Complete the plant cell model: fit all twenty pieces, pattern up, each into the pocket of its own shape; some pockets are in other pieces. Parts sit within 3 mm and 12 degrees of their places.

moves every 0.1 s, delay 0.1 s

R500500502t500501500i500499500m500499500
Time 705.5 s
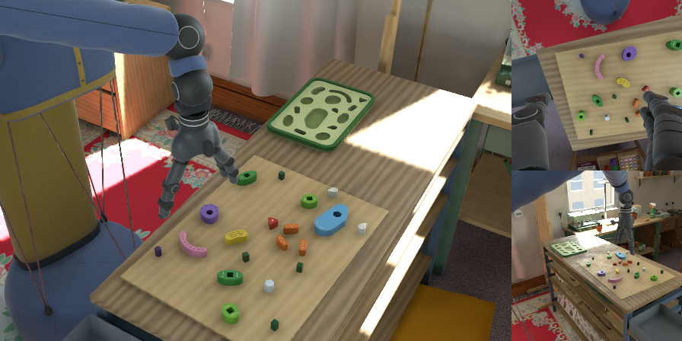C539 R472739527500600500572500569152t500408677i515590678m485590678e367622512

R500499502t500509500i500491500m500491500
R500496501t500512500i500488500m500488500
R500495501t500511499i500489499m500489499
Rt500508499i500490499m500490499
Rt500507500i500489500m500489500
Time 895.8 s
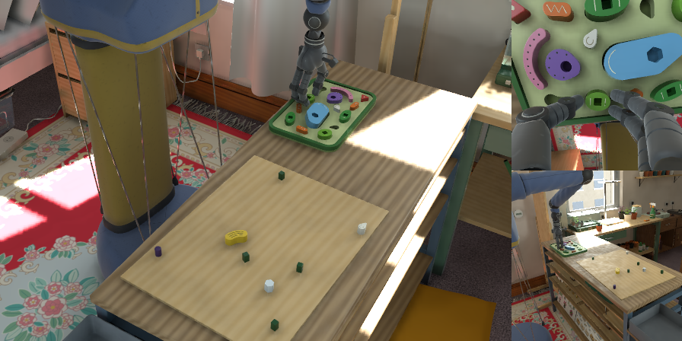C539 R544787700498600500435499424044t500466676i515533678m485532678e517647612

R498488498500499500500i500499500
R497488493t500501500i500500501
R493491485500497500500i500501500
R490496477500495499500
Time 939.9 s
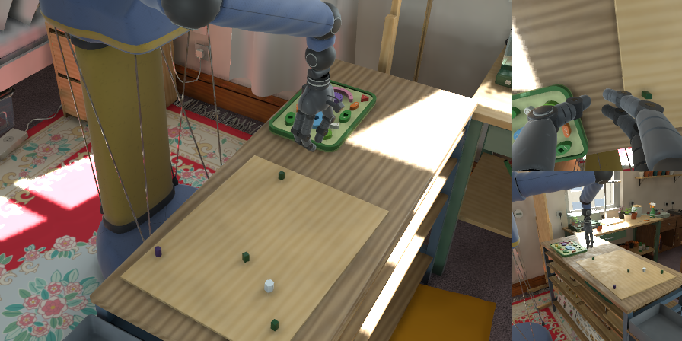C539 R541775622500600501424500435019t500478677i515519678m485520679e469643560

R470501439500524501500e445497473
R470500439500524501500
R471500440499524500500
R471501440499523500500
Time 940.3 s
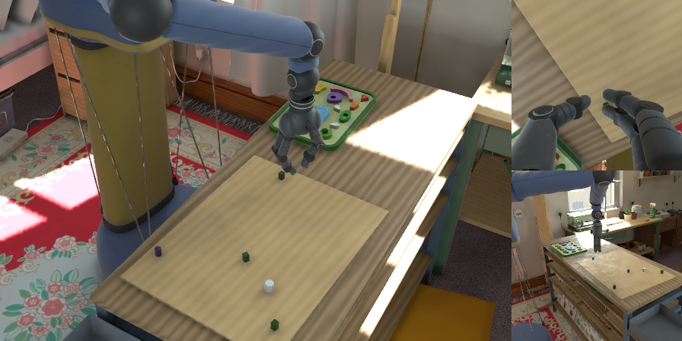C539 R529775596500600501406500466019t500478677i515519678m485520679e447644548

R470500439499524500500e448500485
R470500439499524500500e451499488
R471500441499524500500e453501490
R471501442499523501500e456500492
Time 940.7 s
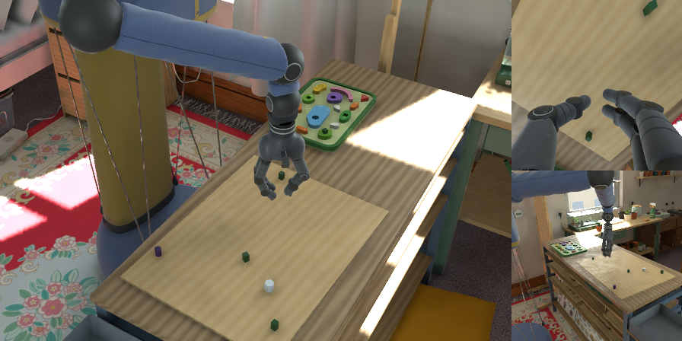C539 R517775569500600500400500501019t500478677i515519678m485520679e424646541

R472500444500522501500e463500495
R475499449499520500500
R477500453499518500500
R480500460499515500500
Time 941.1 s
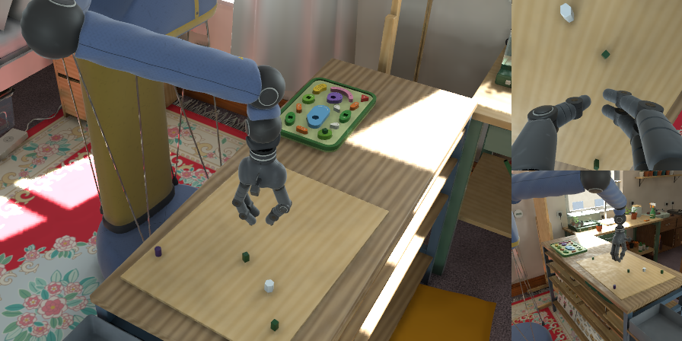C539 R506775545500600500405500532019t500478677i515519678m485520679e408648538

R483501465499511500500
R485504471499507500500e489498500
R488506477e493498500
R492507484499502500500e496501500
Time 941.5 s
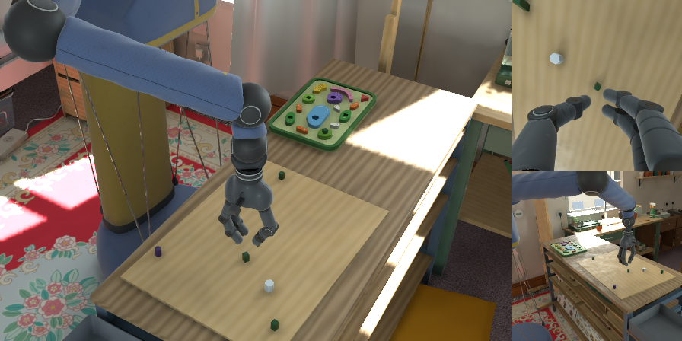C539 R499776530500600500411500545019t500478677i515519678m485520679e400649537

R495509493e499503500
R498509499e501503500
R500505500e501501500
hold
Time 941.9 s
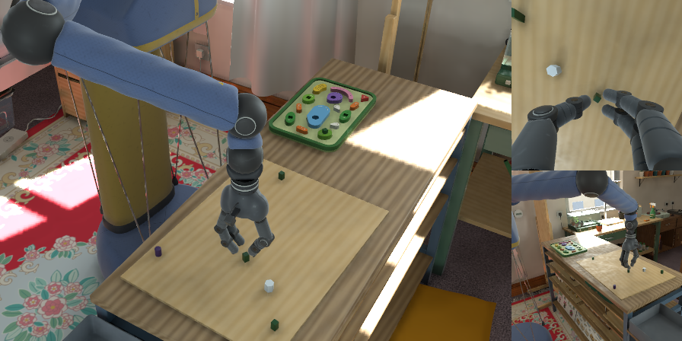C539 R498780527500600500411500546019t500478677i515519678m485520679e399650537

hold
hold
R500505501
R500511501
R499514501
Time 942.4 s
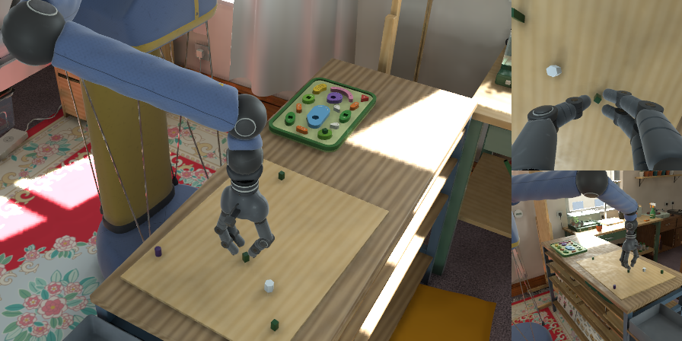C539 R498781527500600500411500546019t500478677i515519678m485520679e399651537

R499512501
R499509501
R500506502
R500503502
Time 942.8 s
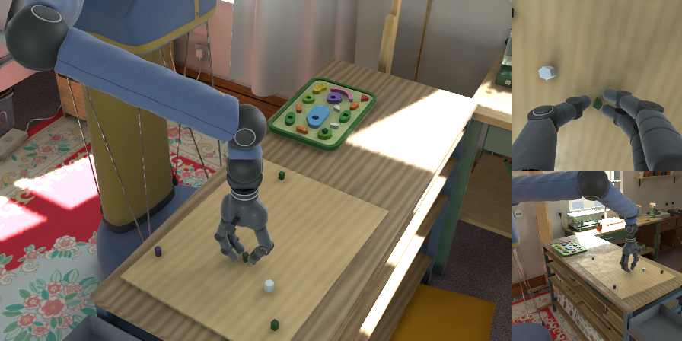C539 R497786526500600500411500546019t500478677i515519678m485520679e400654537

hold
hold
R500501502
R500501503500499501500
hold
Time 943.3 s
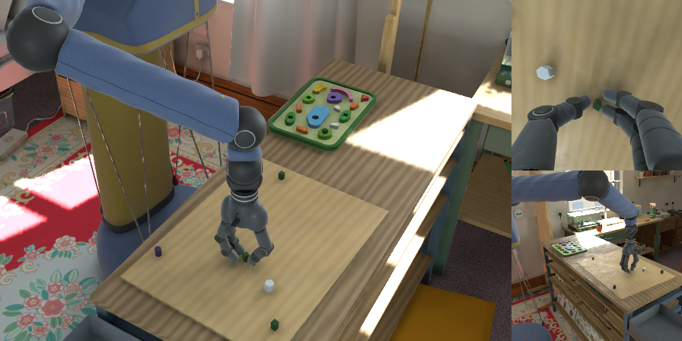C539 R497787527500600500411500546019t500478677i515519678m485520679e400654537

hold
hold
Rt500506499i500496500m500494499
hold
Rt500505500i500495500m500494500
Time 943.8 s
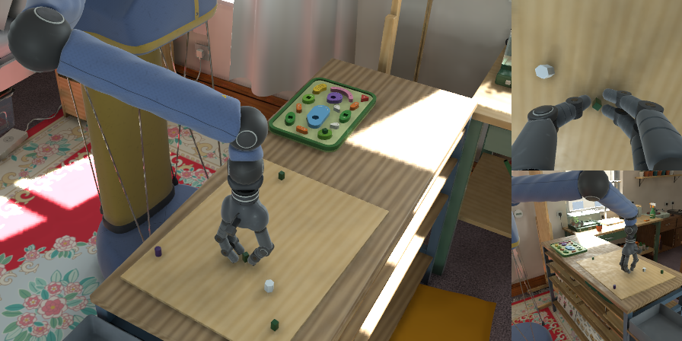C539 R497787527499600500411499546017t500479677i515519678m485519678e401654537

Rt500504500i500495500m500495500
Rt500504500i500495500m500495500
Rt500499500i500495500m500499500
Rt500499500i500495500
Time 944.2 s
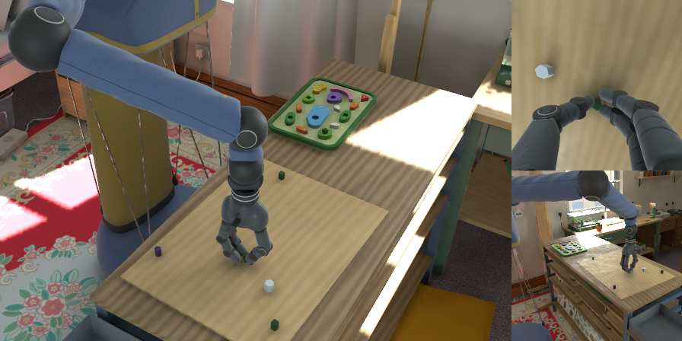C539 R497787527499600500411499546006t500485677i515513678m485514679e401654537

Ri500495500m500500499
Rt500504499i500500499m500497499
Rt500507497i500499498m500495498
Rt500507498
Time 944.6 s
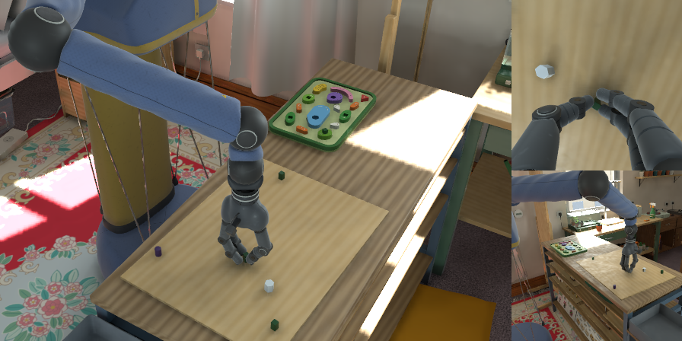C539 R497787527499600500411499546004t500484677i515508678m485514678e401654537

Rt500505498m500494498
hold
hold
R500493501
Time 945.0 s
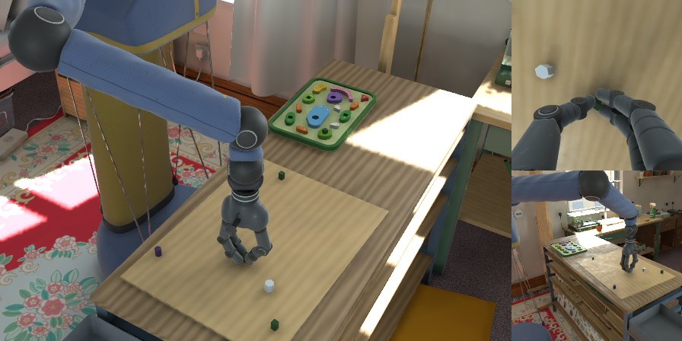C539 R497787527499600500411499546002t500487676i515508676m485514678e401654537

R500484502
R501477508
R503475516500499500500
R506479528500497500500
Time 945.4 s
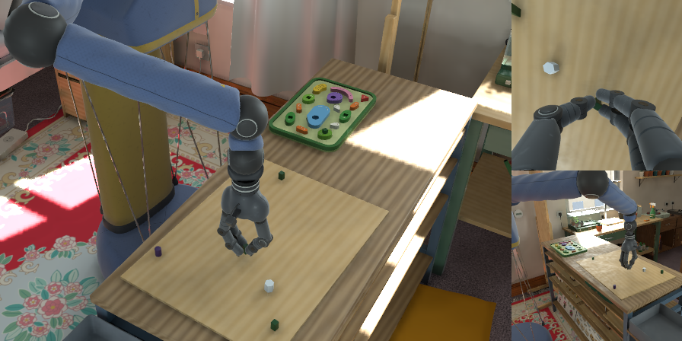C539 R498780529500600500411500545002t500487676i515508676m485514678e399652537

R509486540500495500500e506489501
R513494550500492500500e513491501
R514498557500489500500e520493502
R515501562500488501500
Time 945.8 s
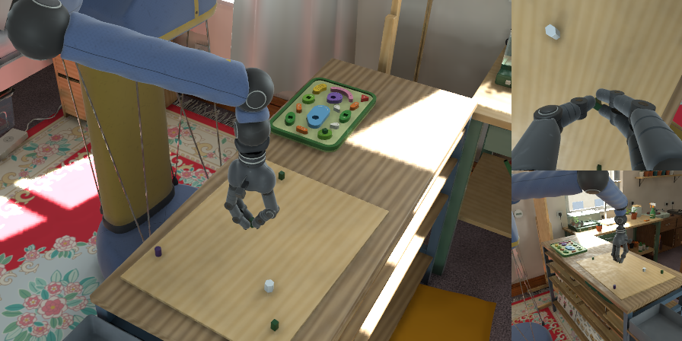C539 R502775547500600499407500537002t500487676i515508676m485514678e402648538

R515500565500488500500
R516500566501487500500
R515500566501487500500e533495505
R516501567501487500500e538493507
